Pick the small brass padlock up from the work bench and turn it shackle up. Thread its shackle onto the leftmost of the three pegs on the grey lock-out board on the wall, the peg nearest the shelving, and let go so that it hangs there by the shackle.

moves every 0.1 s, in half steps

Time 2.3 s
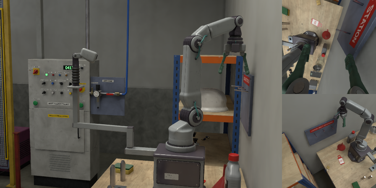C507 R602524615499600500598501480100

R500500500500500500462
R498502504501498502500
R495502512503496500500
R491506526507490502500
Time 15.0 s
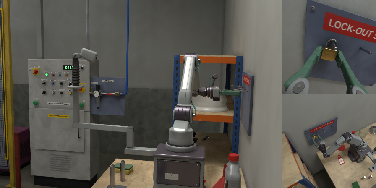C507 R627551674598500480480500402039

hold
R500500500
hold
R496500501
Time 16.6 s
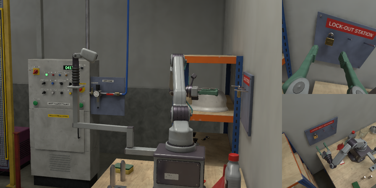C507 R600551679598500480480500402062

hold
hold
hold
hold
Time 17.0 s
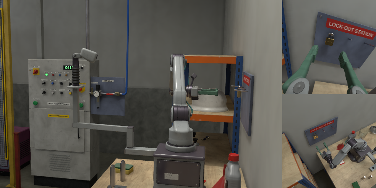C507 R600551679598500480480500402062

hold
hold
hold
hold
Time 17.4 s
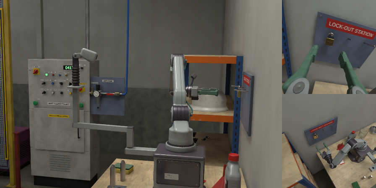C507 R600551679598500480480500402062

done
